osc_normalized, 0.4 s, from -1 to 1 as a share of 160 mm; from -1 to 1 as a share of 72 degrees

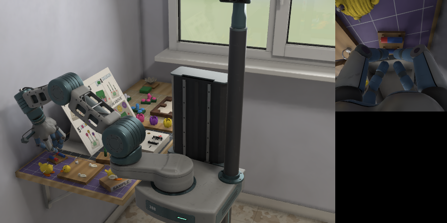R -13 -625 67, -34 5 -94, -75 -62 24, 21, tips 0 -20 157, 20 0 157, 0 20 157, -20 0 158. Base. Camera 1116 592 967, -78 -45 -42, -49 87 -2

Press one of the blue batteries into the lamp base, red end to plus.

[-0.090, 0.011, -0.209, 0.000, 0.000, 0.000, 0.74, 0.000, 0.000, 0.000, 0.000, 0.000, 0.000, 0.000, 0.000, 0.000, 0.000, 0.000, 0.000, 0.000, 0.000, 0.000]
